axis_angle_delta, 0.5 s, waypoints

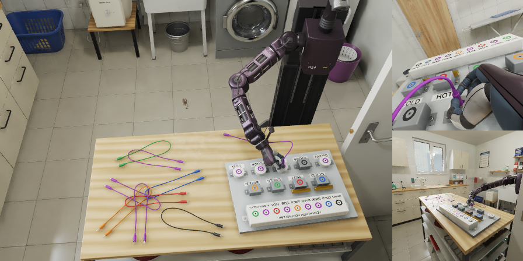R 612 -173 60, 8 85 -51, 99 -10 -1, 2, tips 15 29 90, 15 49 91, 5 38 53, -9 36 46, -19 35 42. Base. Camera 1495 -451 1427, -61 -8 -79, -9 100 -3

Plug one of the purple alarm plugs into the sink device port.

position: 0.0 0.2 -0.9; rotation: -0.03 0.99 0.17 0.2; gripper: 0.0; thumb: 0.2 1.5 -0.8; index: 0.4 -1.5 -1.1; middle: 0.0 0.0 0.0; ring: 0.0 0.0 0.0; little: 0.0 0.0 0.0
base: 0.0 0.0 0.0
